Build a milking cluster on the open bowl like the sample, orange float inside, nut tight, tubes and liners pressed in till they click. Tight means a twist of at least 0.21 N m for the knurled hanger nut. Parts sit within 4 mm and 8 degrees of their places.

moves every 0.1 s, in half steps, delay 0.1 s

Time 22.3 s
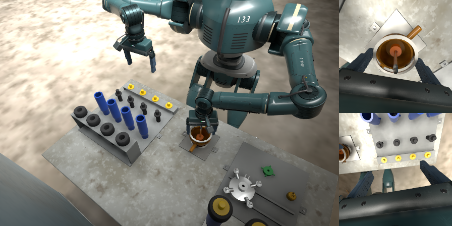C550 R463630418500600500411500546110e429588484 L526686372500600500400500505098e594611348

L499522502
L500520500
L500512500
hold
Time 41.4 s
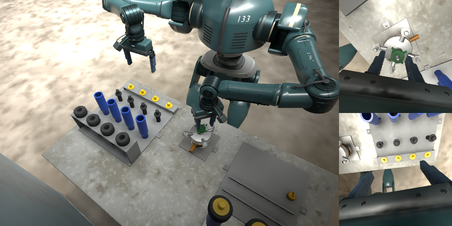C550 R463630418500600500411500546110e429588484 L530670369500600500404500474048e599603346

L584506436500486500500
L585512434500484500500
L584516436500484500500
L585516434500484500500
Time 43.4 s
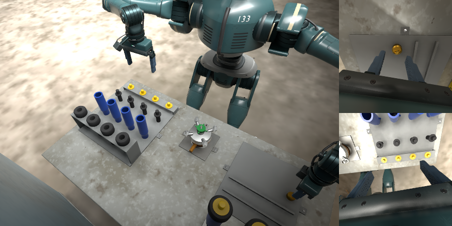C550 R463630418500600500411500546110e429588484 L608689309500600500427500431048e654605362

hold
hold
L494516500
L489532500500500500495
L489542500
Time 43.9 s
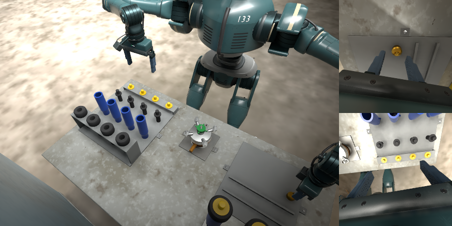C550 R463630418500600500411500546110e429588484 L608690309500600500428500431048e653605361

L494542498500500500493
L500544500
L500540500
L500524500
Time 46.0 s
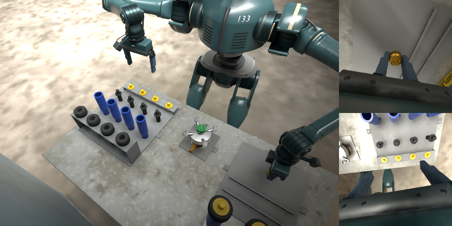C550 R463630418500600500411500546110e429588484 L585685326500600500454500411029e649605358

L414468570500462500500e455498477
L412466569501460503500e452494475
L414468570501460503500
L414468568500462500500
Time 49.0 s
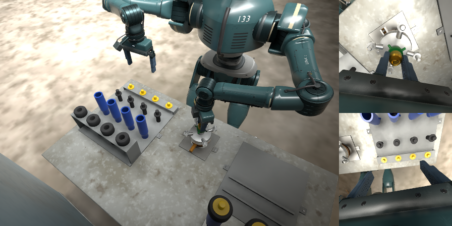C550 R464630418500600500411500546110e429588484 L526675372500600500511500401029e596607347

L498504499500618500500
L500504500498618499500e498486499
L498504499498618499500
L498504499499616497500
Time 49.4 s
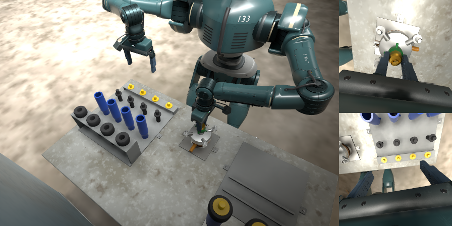C550 R464630418500600500411500546110e429588484 L526675372500600500434500425029e595604347

L498504499501618498500
R498500499 L498504499501616498500
L498504499500616500500
L498504499500618500500
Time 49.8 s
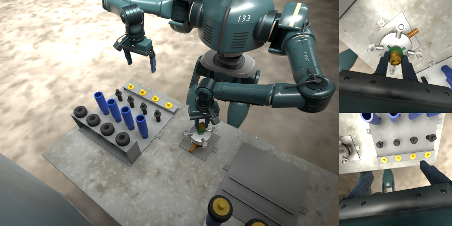C550 R464630418500600500411500546110e429587484 L526675372500600500400500497029e595603347

L498504499498618499500
L498504499498618499500
L498504499498616499500
L498504499501616498500e491488501
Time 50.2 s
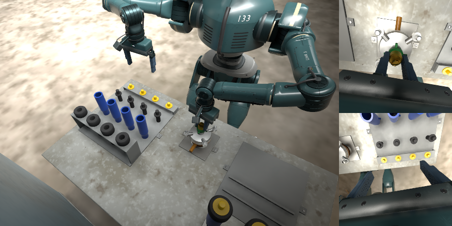C550 R463630418500600500411500546110e429587484 L526675372500600500430500571029e595602347

L498504499499618497500
L498504499498610499500
L498504499500572500500
hold
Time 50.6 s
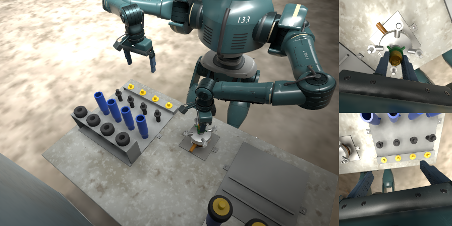C550 R463630418500600500411500546110e429588484 L526675372500600500503500600029e594600347

hold
hold
L500500500
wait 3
L500500500500500500510
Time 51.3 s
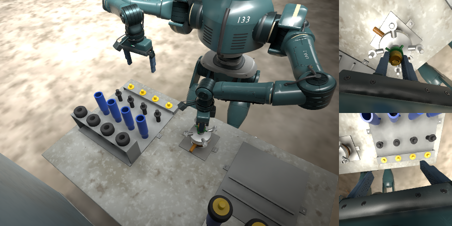C550 R463630418500600500411500546110e429588484 L526675372500600500516500599029e594599347

L500500500500500500508
hold
hold
L498502499500484500500
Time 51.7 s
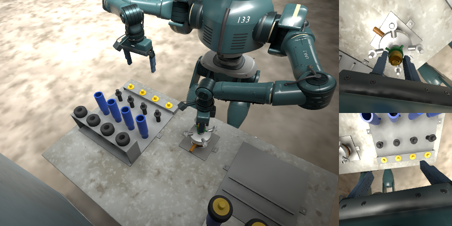C550 R463630418500600500411500546110e429588484 L526675372500600500515500599037e594599347

L498502499500442500500
L500502500499404502500
L500502500499386502500
L500502500500384500500
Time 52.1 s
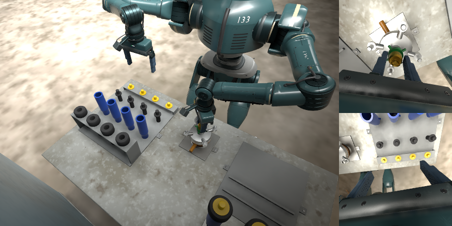C550 R463630418500600500411500546110e429588484 L525675372500600500469500595037e594600347

L500500500502384501500
L500500500501384503500
L500500500499384502500e500502500
L500500500500386500500
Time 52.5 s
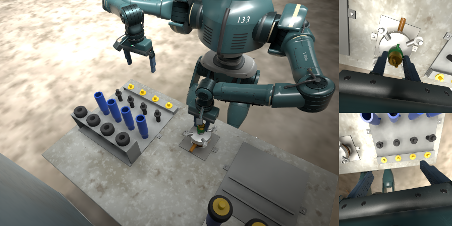C550 R463630418500600500411500546110e429588484 L525675372500600500409500541037e595602347

L500500500502386501500
L500500500502384501500
L502502501500384500500
L500500500499384502500
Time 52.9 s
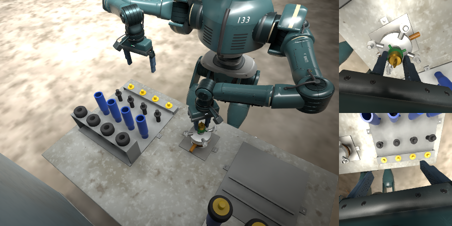C550 R463630418500600500411500546110e429588484 L526675372500600500408500461037e595604347

L500500500499384502500e504504500
L500500500502384501500
L500500500502384501500
L500500500500384500500
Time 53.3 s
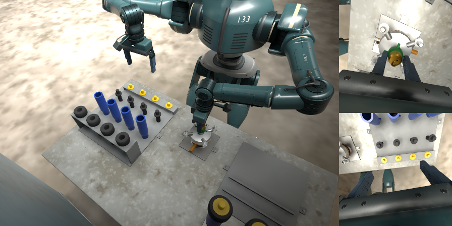C550 R463630418500600500411500546110e429588484 L525675372500600501466501406037e595605347

L500500500499386502500
L500500500499384502500
L500500500500384500500e500504500
L500500500500384500500
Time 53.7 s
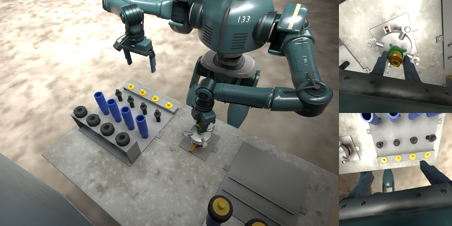C550 R463630418500600500411500546110e429588484 L526675372500600500546500411037e596608347

L500500500500384500500
L500500500501384503500
L500500500501384503500
L500500500500384500500
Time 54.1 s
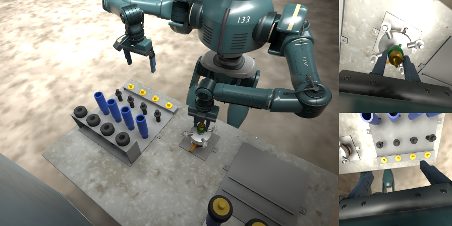C550 R463630418500600500411500546110e429588484 L525675372500600500597500474037e596609347

L500500500500386500500
L500502500500386500500e502508501
L500500500500384500500
L500500500500400500500
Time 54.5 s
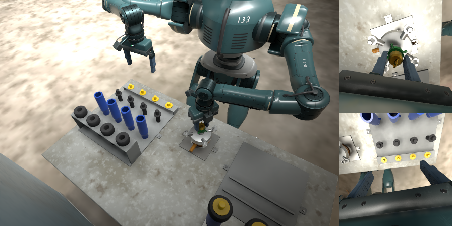C550 R463630418500600500411500546110e429588484 L526675371500600500585500553037e596612348

L500500500500442500500
hold
L500500500
L500500500500502500489
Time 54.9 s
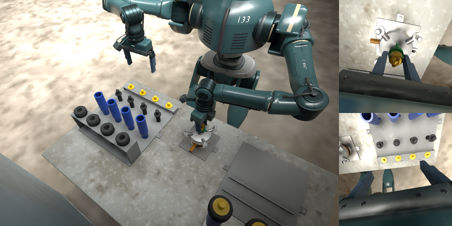C550 R463630418500600500411500546110e429588484 L525675371501600500561500579037e596614348

hold
L500500500
hold
L500500500499516502500
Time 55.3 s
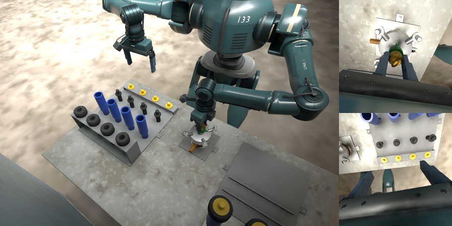C550 R463630418500600500411500546110e429588484 L526675372501600500561500579029e596614348

L500500500500558500500
L500500500500598500500
L500500500500614500500
L500500500500616500500
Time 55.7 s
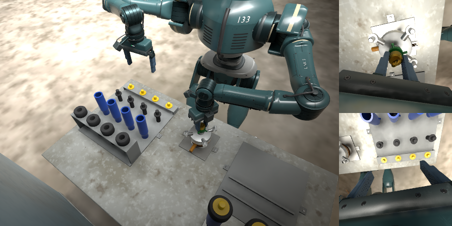C550 R463630418500600500411500546110e429588484 L526675372500600500591500542029e597613348

L500500500498616499500e494480498
L500500500498616499500
L500500500499616497500
L500500500501618498500
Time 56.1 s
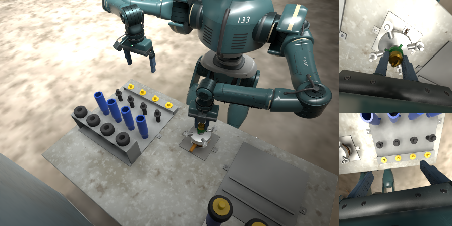C550 R463630418500600500411500546110e429588484 L526676372500600500593500462029e596609347

L500500500501616498500
L500500500498616499500
L500500500498616499500
L500500500498616499500
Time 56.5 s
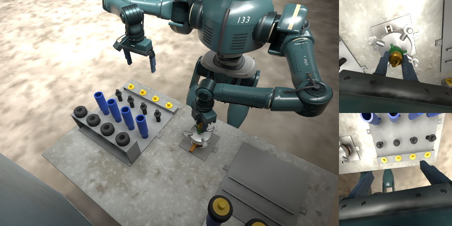C550 R463630418500600500411500546110e429588484 L526676372500600500535500406029e596608347

L500500500499616497500e494484500
L500500500499616497500
L500500500498616499500
L500500500500616500500
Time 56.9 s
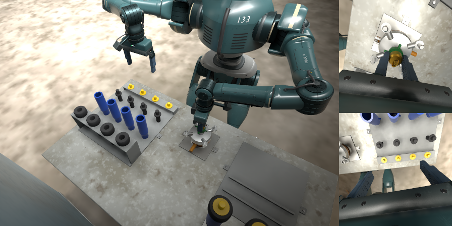C550 R463630418500600500411500546110e429588484 L526676372500600500454500411029e595605347

L500500500500616500500
L498500499498616499500
L498500499498616499500
L498500499498616499500
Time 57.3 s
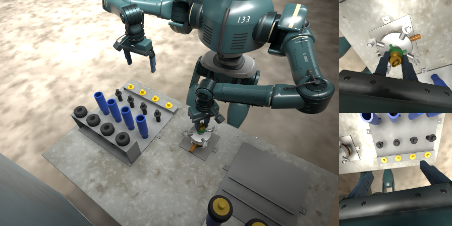C550 R463630418500600500411500546110e429588484 L526676372500600500404500473029e595604347

L498500499500616500500e496488500
L498500499500616500500
L498500499498616499500
L498500499498618499500
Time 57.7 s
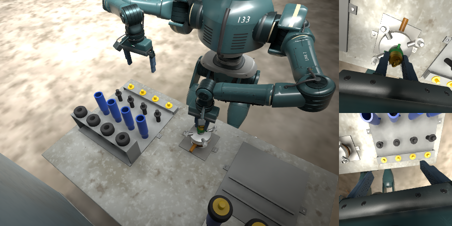C550 R463630418500600500411500546110e429588484 L526676372500600500415500553029e595602347

L498500499498616499500
L498500499499616497500
L498500499498616499500
L498500499498600499500
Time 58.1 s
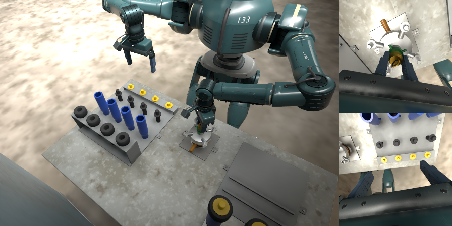C550 R463630418500600500411500546110e429588484 L526676372500600500482500598029e594601347

L498500499498556499500
L498500499498520499500
hold
hold
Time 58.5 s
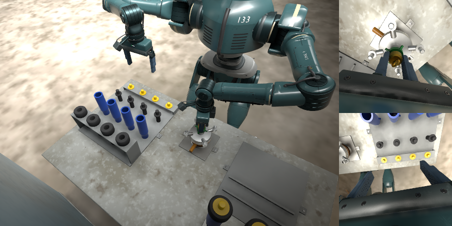C550 R463630418500600500411500546110e429588484 L526676372500600500518500598029e594600347

L498500499499498502510
L498500499499498502507
hold
hold
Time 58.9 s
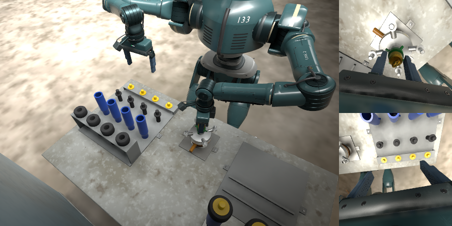C550 R463630418500600500411500546110e429588484 L525676371500600500517500599036e594601347

L499500502500484500500e496494500
L500500500500440500500
L500500500500402500500
L500500500500386500500
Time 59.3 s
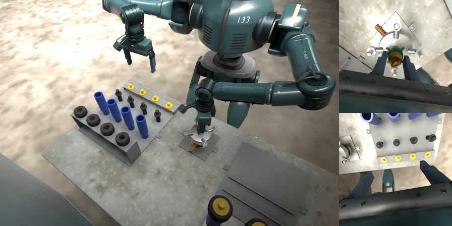C550 R463630418500600500411500546110e429588484 L525676372500600500490500599036e594600347

L500500500502386501500
L500500500502384501500
L503500499500384500500
L500500500499384502500e500500500
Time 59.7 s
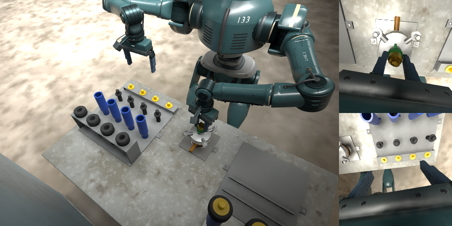C550 R463630418500600500411500546110e429588484 L525676372500600500420500560036e594602347

L500500500499384502500
L500500500501384503500
L500500500502384501500
L500500500502384501500
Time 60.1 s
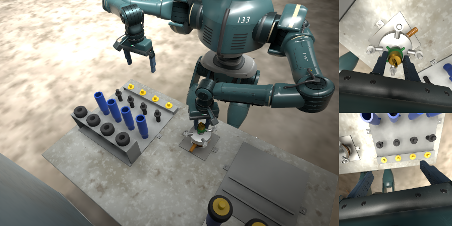C550 R463630418500600500411500546110e429588484 L525676372500600500402500482036e594603347

L500500500500384500500
L500500500499384502500
L500500500499384502500
L502500501502384501500e504504500
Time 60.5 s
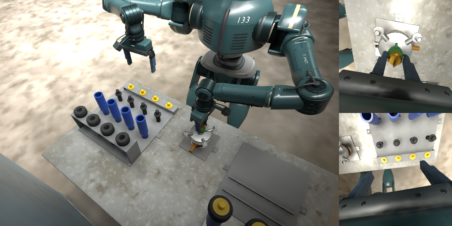C550 R463630418500600500411500546110e429588484 L525676372500600500447500415036e595605347

L500500500502384501500
L500500500500382500500
L500502500500384500500
L500500500499384502500
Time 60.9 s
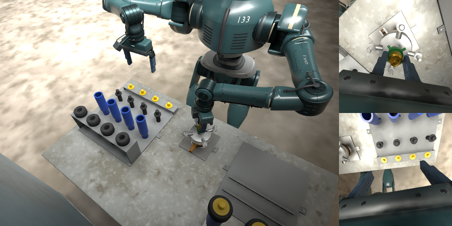C550 R463630418500600500411500546110e429588484 L525676372500600500527500404036e595606347

L501500498500384500500
L500500500500384500500
L500500500500384500500e504506500
L500500500499384502500
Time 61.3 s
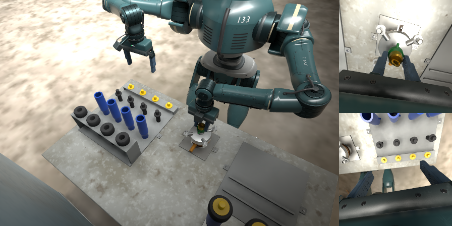C550 R463630418500600500411500546110e429588484 L525676372500600500589500454036e596609347

L500500500499384502500
L500502500502384501500
L500500500502382501500
L500500500500382500500e502510501
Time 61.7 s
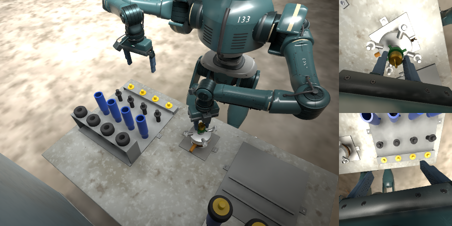C550 R463630418500600500411500546110e429588484 L525676372500600500594500534036e596612347

L500500500500400500500
L500500500500444500500
hold
hold
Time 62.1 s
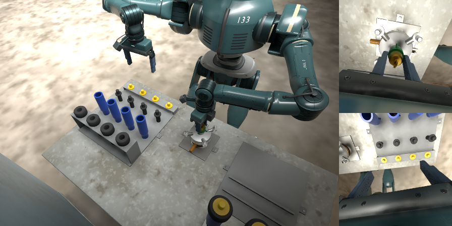C550 R463630418500600500411500546110e429588484 L525676372500600500561500580036e596614348

L500500500500500500489
hold
hold
hold
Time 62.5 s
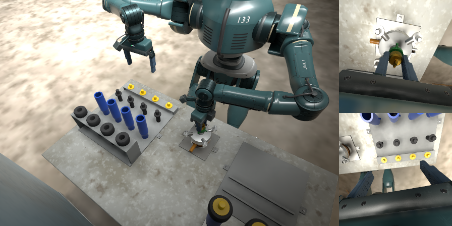C550 R463630418500600500411500546110e429588484 L526676372500600500561500580029e597614348

L500500500500518500500
L500500500500560500500
L500500500500598500500
L500500500500614500500
